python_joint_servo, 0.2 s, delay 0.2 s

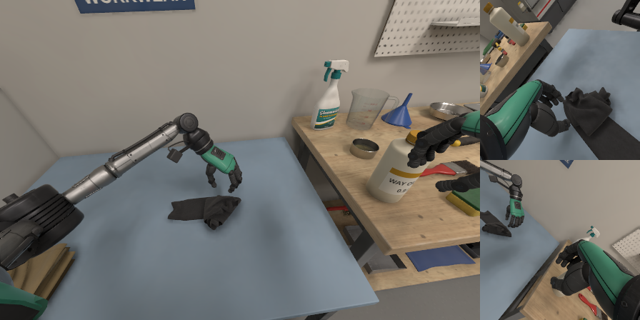R joints 68 96 -40 137 98 -51 12, 411 -213 1112, 21 15 -97, 79 55 26, 30, tips 15 24 124, 21 69 125, 4 69 125, -13 70 122, -28 72 109. L joints 57 45 -47 88 90 -83 -58, 505 182 885, -1 7 -100, -1 100 7, 40, tips 15 -20 125, 21 -74 126, 4 -75 126, -13 -75 121, -27 -77 109. Torso joints 252. Base. Head 14 33. Camera 138 22 1315, 75 20 -63, 24 -97 -3
right.servo_j([1.179, 1.668, -0.698, 2.384, 1.710, -0.888, 0.204])
right.gripper.move(0.030)
right.move_thumb(0.015, 0.024, 0.124)
right.move_index(0.021, 0.069, 0.125)
right.move_middle(0.004, 0.069, 0.125)
right.move_ring(-0.013, 0.070, 0.122)
right.move_little(-0.028, 0.072, 0.109)
left.servo_j([0.990, 0.788, -0.822, 1.541, 1.577, -1.451, -1.013])
left.gripper.move(0.040)
left.move_thumb(0.015, -0.020, 0.125)
left.move_index(0.021, -0.074, 0.126)
left.move_middle(0.004, -0.075, 0.126)
left.move_ring(-0.013, -0.075, 0.121)
left.move_little(-0.027, -0.077, 0.109)
torso.move(0.252)
base.move(0.000, 0.000, 0.000)
head.move(0.244, 0.574)

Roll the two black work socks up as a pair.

right.move_middle(0.004, 0.070, 0.125)
right.move_little(-0.027, 0.073, 0.109)
left.servo_j([1.030, 0.721, -0.846, 1.484, 1.558, -1.479, -1.037])
left.move_thumb(0.015, -0.019, 0.125)
